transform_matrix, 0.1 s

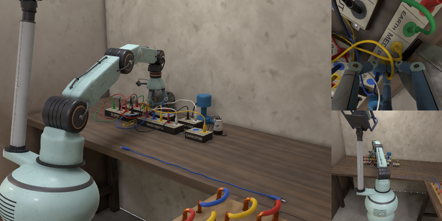R 631 197 62, 0 1 -100, 100 4 0, 4, tips 0 -10 131, 8 4 131, -9 5 130. Base. Camera -760 -1102 560, 72 64 -26, 66 -75 -1
matrix: -0.038 0.999 0.002 0.631 0.999 0.038 0.006 0.197 0.006 0.003 -1.000 0.062; gripper: 0.004; thumb: 0.000 -0.010 0.131; index: 0.008 0.004 0.131; middle: -0.009 0.005 0.130
base: 0.000 0.000 0.000

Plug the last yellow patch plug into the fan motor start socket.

matrix: -0.038 0.999 -0.006 0.631 0.999 0.038 0.004 0.197 0.004 -0.006 -1.000 0.046; gripper: 0.000; thumb: 0.000 -0.002 0.126; index: -0.004 -0.002 0.123; middle: 0.002 -0.001 0.124
